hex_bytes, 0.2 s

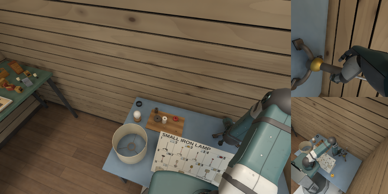R 564 805 410, 76 65 11, -12 -2 99, 35, tips 15 13 124, 15 81 125, 7 44 74. Base. Camera 1693, 0 78 63, 100 0 0

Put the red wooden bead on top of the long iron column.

8AB8BD6C07A39198B4A10800800800800800800800800800800800800
